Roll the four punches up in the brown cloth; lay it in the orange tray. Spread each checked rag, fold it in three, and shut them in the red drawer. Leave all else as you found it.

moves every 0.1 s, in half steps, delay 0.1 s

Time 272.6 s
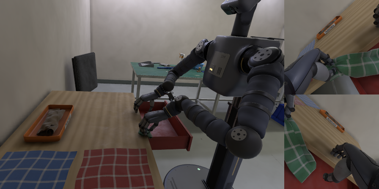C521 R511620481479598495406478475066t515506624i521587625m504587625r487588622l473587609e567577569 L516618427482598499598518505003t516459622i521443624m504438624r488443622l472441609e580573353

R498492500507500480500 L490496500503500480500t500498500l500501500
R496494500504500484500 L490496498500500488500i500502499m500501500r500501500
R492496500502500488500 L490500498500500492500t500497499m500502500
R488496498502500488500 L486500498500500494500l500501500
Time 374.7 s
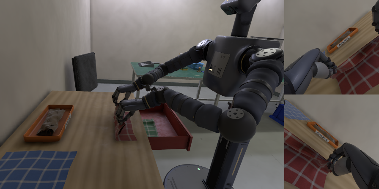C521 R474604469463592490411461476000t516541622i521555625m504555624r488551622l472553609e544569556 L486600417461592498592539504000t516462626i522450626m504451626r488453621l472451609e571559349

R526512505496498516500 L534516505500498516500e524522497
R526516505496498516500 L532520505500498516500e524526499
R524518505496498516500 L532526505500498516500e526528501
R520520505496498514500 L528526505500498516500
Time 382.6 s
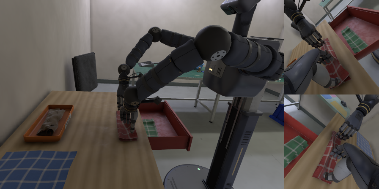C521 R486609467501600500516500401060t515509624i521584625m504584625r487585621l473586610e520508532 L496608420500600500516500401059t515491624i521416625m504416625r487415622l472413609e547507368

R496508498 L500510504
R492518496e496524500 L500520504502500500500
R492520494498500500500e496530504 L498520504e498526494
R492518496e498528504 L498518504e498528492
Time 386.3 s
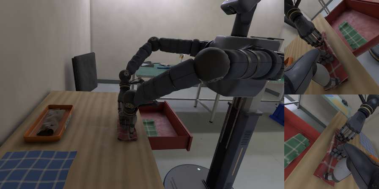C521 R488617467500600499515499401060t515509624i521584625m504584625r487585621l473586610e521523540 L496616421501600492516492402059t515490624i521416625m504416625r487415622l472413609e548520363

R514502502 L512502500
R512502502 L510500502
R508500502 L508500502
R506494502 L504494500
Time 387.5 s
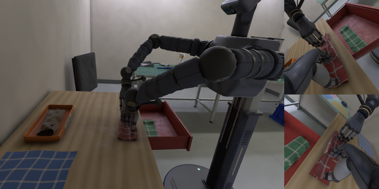C521 R489612467500600499515499401060t515509624i521584625m504584625r487585621l473586610e521519541 L496612421501600497516496401059t515490624i521416625m504416625r487415622l472413609e550520360

L494498500
hold
hold
R506492502496508500500t500509500i500491500m500492500r500491500l500493500 L508492498504492500500t500491500i500509500m500508500r500508500l500508500
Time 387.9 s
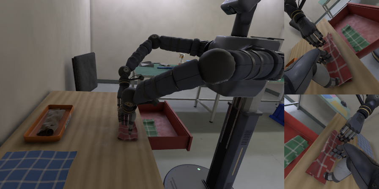C521 R487611466500600499516499401060t515509624i521584625m504584625r487585621l473586610e521519541 L494611421500600498516498401059t515490624i521416625m504416625r487415622l472413609e550521360

R512484506494516500500t500513500i500487500m500488500r500488500l500489500 L514484496508482500500t500487500i500512500m500512500r500512500l500511500
R516480508494520500500t500512500i500487500m500488500r500488500l500490500 L518480496510478502500t500488500i500512500m500512500r500512500l500510499
R518482508492522500500t500511500i500489500m500488500r500488500l500490499 L518480498510480504500t500490500i500512500m500512500r500512500l500510499
R516486508492522500500t500508500i500496500m500495500r500496500l500491500 L516486498510478504500t500492500i500504500m500505500r500505500l500504500
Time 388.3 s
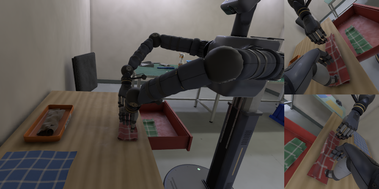C521 R489609467500600496506496400038t515520624i521573625m504573625r487574621l473577610e523516545 L496609420500600503526503404038t515480624i521427625m504426625r487426622l472424609e553518356

R514490508492522500500t500503500i500496500m500495500r500496500l500496500 L516492496510478502500t500498500i500505500m500505500r500505500l500506500
R512494508490524500500t500503500i500497500r500497500l500497500 L514494498510476504500t500497500
R514498508490526502500t500503499i500498500 L514498498512474506500t500499500i500502500
R516500510488528502500t500502500i500499500 L514500498512474506500t500493498i500503499m500502499
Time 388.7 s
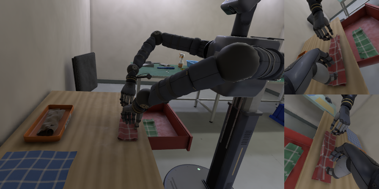C521 R492606469499599489488489401025t515526624i521567625m504566625r487568621l473569609e526514552 L500606420495599510542511410025t515474624i521433625m504433625r487433622l472431609e558515350

R516500508488528504500t500504499i500499500m500499500 L516502498512472506500t500499500i500501500m500501500
R516502508488530504500t500499500i500501500m501500500 L514500498512472508500t500495499i500503500m500502500
R516502508486530506500t500499500i500499500 L514502500512470508500t500501500i500499500m499500500
R516502508486532506500 L514502500512468510500t500501501i500499500m500499500
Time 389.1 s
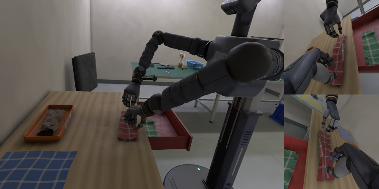C521 R495606470493598481467480408020t515530624i521565625m504565625r487566621l473568609e529513558 L502606420487598517559521422020t515470624i521436625m504435625r487434622l472432609e562515346

R516502508486532508500i500499500 L516500500510468510500m500499500
R516500508486532508500m499500500 L514500500510470512500
R514500508486534510500e523548535 L512502500510470514500e516538482
R514502506488534510500e525562535 L512502500510470512500e521550477
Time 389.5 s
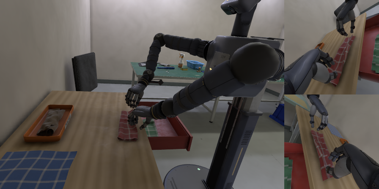C521 R498606472483595473448468421022t515528624i521565625m504565625r487566621l473568609e533518564 L505606420475595521573533440021t515471625i521435625m504435625r487434622l472432609e564515344

R514504506488532512500e525564529 L512502500508470512500e520558483
R512502504488530512500e522562519 L510502500508470514500e520562487
R510502504490530512500 L510504500508472514500e518560490
R510502502492530514500 L508504500506474514500e514558496
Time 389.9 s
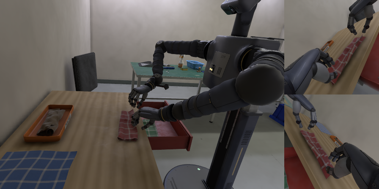C521 R500607473468590470433456439022t515528624i521565625m504565625r487566621l473568609e538531570 L507606420461590519581543461021t515471625i521435625m504435625r487434622l472432609e569527340

R508502500492528514500 L506502500504476516500e508554504
R506506498492526514500 L502504502504476516500
R504508498492526514500 L500506506506478516500
R506512496492528514500 L500512510504478516500
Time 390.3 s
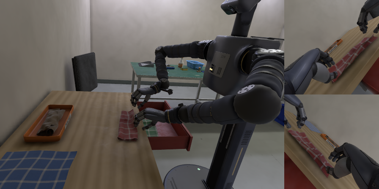C521 R501607474453584473427446458022t515528624i521565625m504565625r487566621l473568609e538540568 L508607420448584514581554478021t515471625i521435625m504435625r487434622l472432609e571539341

R504514492494528516500 L500514512502478516500
R504518492496524516500 L500518512502480516500
R506518492496520512500 L500518510502484514500e485540532
R504516496498512508500 L500518506502490508500
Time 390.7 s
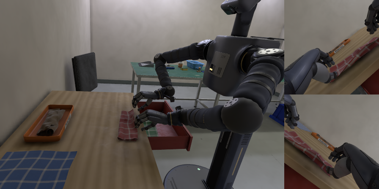C521 R502609473441578479427437474022t515528624i521565625m504565625r487566621l473568609e537552560 L507609422438578507578563491021t515471625i521435625m504435625r487434622l472432609e568550347

R500516498500506504500 L500516504500496504500
R500516500500502502500 L500516502
R500516500 L500514500
R500512500 L500512500
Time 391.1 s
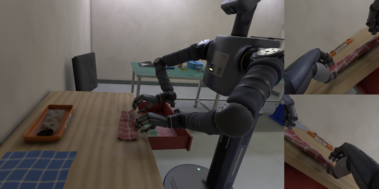C521 R502613472435574483428433481022t515528624i521565625m504565625r487566621l473568609e537558556 L507613423433574503574567496021t515471625i521435625m504435625r487434622l472432609e567555351

R500506498e494498494 L500508500
R498504498 L498504500
R494502500 L494502500
R492502500 L490502500
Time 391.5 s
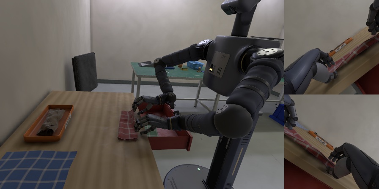C521 R502615472435574482428433480022t515528624i521565625m504565625r487566621l473568609e536558555 L507615423433574503574567496021t515471625i521435625m504435625r487434622l472432609e567556351

R488500500 L488500500
R486500498 L484500500
R484498498 L480500497e490494508
R480498495 L478500497
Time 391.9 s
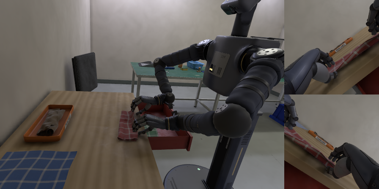C521 R500615472435574483428433480022t515528624i521565625m504565625r487566621l473568609e536558555 L505615423433574503574567496021t515471625i521435625m504435625r487434622l472432609e566555351

R478500495 L476500497
R476500497 L474500499
R478500497 L474500499
R486500498 L484500500t500501499
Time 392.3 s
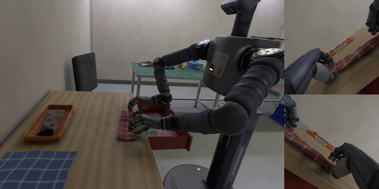C521 R495615471435574482428433480022t515528624i521565625m504565625r487566621l473568609e535557554 L499615422433574503574567496021t515471625i521435625m504435625r487434622l472432609e565554353

hold
hold
Lt500501500
hold
R498500500500500496500t500495500i500506500m500505500r500506500l500505500 L498500500500498494500t500505500i500495500m500495500r500495500l500495500
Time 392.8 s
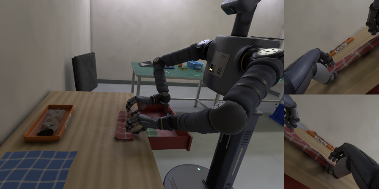C521 R493615470435574483428433480022t515528624i521565625m504565625r487566621l473568609e535557554 L497615422433574504574567496022t515472624i521435625m504435625r487434622l472432609e564554353

R494500500504500482500e490478502 L496498498498498482500e490476496
R492498500509500470500t500494500 L494498498499500472500t500506501
R490498500509500468500 L492498500499500466500t500505501i500498500m500498500
R490498498509500468500t500495501 L492498500499500466500t499505501
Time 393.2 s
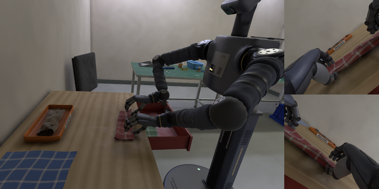C521 R492615470442580484423440479029t515526624i521570625m504570625r487571621l473572609e533553555 L496615422440580502580560496029t515475624i521431625m504430625r487430622l472428609e563550352

R492500498509500468500e484464498 L492498500499500468500e482456502
R492500498509500470500t500496501e482462492 L494500498497500468500t499504501
R492500498509500470500 L494500500497500468500
R492500498507500470500 L492500500499500470500t500499500
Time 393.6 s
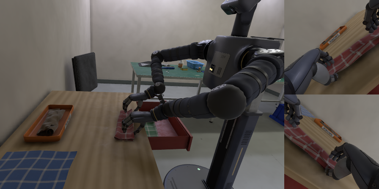C521 R491616470465593491410464476034t515522624i521571625m504570625r487572621l473573609e530545554 L496616422465593501593535496034t515479625i521429625m504429625r487429622l472427609e559541352

R492500498507500470500t500501500 L492500500499500472500
R492500498509500472500t500502500 L492498500499500472500
R494500498509500472500 L494500500499500470500e480460517
R492500500507500472500 L494500500499500470500
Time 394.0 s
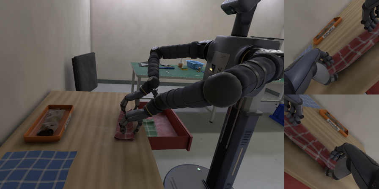C521 R490616470484599496405484474035t515520625i521571625m504570625r487572621l473573609e527539552 L495616422483599501598517495034t515478625i521429625m504429625r487429622l472427609e555534355

R492500498507500474500 L492500500499500472500
R494502498507500474500 L494502500499500474500
R494502498507500474500t500501499e487474478 L494502500499500474500
R496500498507500478500 L494502500499500478500
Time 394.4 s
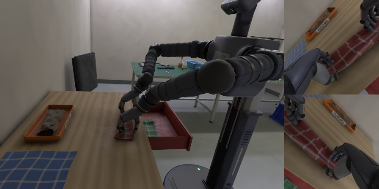C521 R489617470507600502404507474034t515522625i521571625m504570625r487572621l473573609e525534549 L494617422507600500600493495033t515478625i521429625m504429625r487429622l472427609e551527359

Rt500501500
R500500500
hold
hold
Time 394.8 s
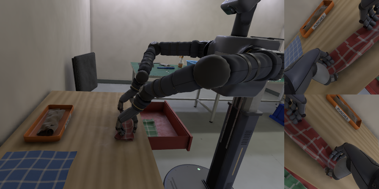C521 R489617470517598505405517474033t515523624i521571625m504570625r487572621l473573609e523531546 L494617422517599499598483495033t515478625i521430625m504429625r487429622l472427609e549525362

Li500500501
R498500500t500506500i500493500m500495500r500492500l500495500 L498500500t500494500i500507500m500505500r500506500l501505500
R496500500i500491500r500490500 L496500500e496492506
R496502498i500496500m500495500r500495500l500495500 L496502502t500494500m500505500l500505500e494494510
R496502498498500502500t500505500i500496500m500495500r500496500l500495500 L494502500t500495500i500504500m500505500r500505500l500505500e498500504
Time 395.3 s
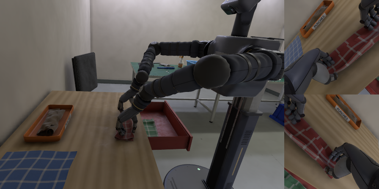C521 R489617470516599505405517474024t515527625i521566625m504567625r487566621l473569609e523531546 L493617422517599499598483495025t515474625i521434625m504433625r487433622l473431609e549525363

R496502498498500504500t500503499i500499500m500499500r500496500l500493500 L496502500500500504500t500499499i500499500m500499500r500505500l500506500
R498502500498500506500t500508497i500495499m501498499r500495500 L498502500500500508500t501494498i500502499m500501499r500505500l500506500
R498502500498500512500t501514496i500493498m501497499r500495500l500495500 L498504498502500512500t501488497i500505499m500503499r500504500l500505500
R500504500495500520500i500493498 L498504498501500520500t501485496i500508498m500505499r500503500
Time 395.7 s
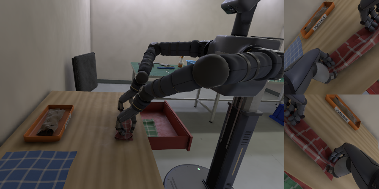C521 R488617469514599503404514474015t515532624i521562625m504563625r487560621l473562609e523532546 L492617422514599499599486495019t515470624i521437625m504435625r487439622l472437609e549525363

R502504500493500522500 L502504500501500522500t501489497
R502502500493500520500m500498500l500499500 L502502500501500520500
R502502500496500514500t500502500r500499500l500498500 L500502500502500514500m500501500r500502500l500501500
Rt500500501i500498500 L500502502500500508500t500500501i500501500
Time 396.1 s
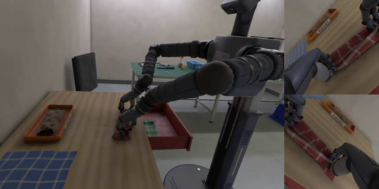C521 R487618469499600499404499474003t516541622i521558624m505560624r487557621l473560609e525535549 L492618422499600500600501495000t516457621i521444623m504440624r487442622l472440609e551529359

R500502500500500502500t500498501r500498500 L500500500t500501501i500500501l500501500
Rt500497501i500499500l500499500 Lt500502501l500501500
Rt500497501r500498500l500498500 Lt499503502m500500501r500501500l500502500
Rt500497501 Lt499505502i500499501
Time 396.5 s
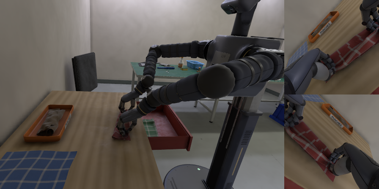C521 R487618469496600499404496474004t516540623i521558625m505559624r487555622l473558609e526536549 L491618422496600500600504495000t516457621i521444624m504440624r487443622l472441609e552531359

Rt499497501i500500501m500501501 Lt499505502r500502500
R500502500t499496501 Lm500501500r500502500l500502500
hold
Rm500499500r500499500 Lt500504501
Lr500501500
hold
R498502500t500497501i500501500m500501500r500501500l499500500 L498502500500500496500t500504501i500499500m500499500r500499500l500499500
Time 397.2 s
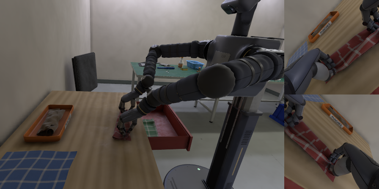C521 R487618469496600499404496474006t515538623i521557625m504559625r487554622l473556609e526536549 L491618422496600500600504495004t515461623i521443625m504441625r487446622l472444609e552530359

R494502498502500496500t500493501i500505500m499505500r500507501l499506501 L490502500500500488500t500509502i500494501m500495501r500493500l500493501e486482518
R492502498502500494500t500488501i500511500m499510500r500510500l498513501 L482502502498500484500t500515502i500487501m500489501r500484500l500485501
R490502498t500486501i500513500m500511500r500514500l500515500 L482500502t499517501i500485500m500487500r501486500l499484500
R490500498t500487501i500512500m500509500r500511499 L488500500t499516500i500485500m500488500l501488499
